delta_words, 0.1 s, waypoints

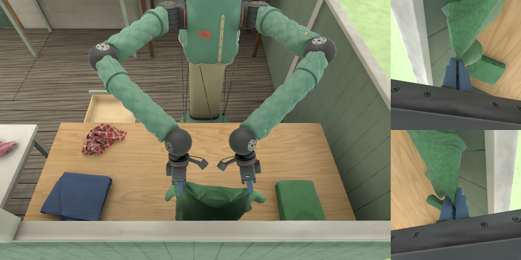R -50 865 343, 0 92 -40, 1 -40 -92, 3. L 204 856 345, 23 88 -41, 10 39 91, 2. Base. Camera 2116, 0 82 57, 100 -1 0

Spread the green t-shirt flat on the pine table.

R down 17 away 14 tipaway 2 open 1 L down 16 away 14 tipaway 2 ccw 1 tipleft 3 open 1 B500500500
